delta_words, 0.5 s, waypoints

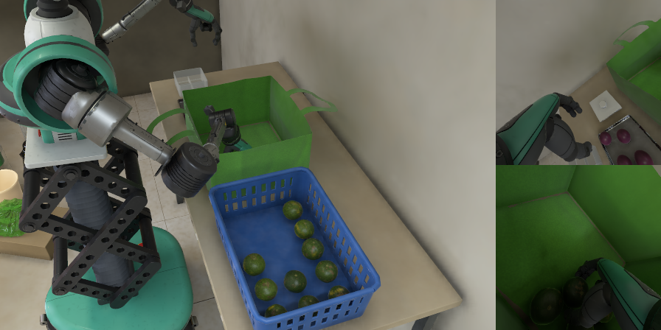R -49 961 1073, -26 95 -17, 81 31 50, 63, tips 15 8 124, 24 86 125, 7 86 125, -10 40 62, -21 39 56. L -153 722 1476, -1 100 -1, -96 -1 -29, 57, tips 15 -11 124, 24 -82 126, 6 -83 125, -10 -41 66, -21 -40 59. Base. Camera 990, 0 66 75, 100 0 0

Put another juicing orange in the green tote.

R right 7 up 158 near 27 tipaway 4 ccw 8 tipright 1 open 9t500495500i500505500m500504500r500500504l500500503 L right 0 open 1t500500500m500500500r500500500l500500500 B500500500
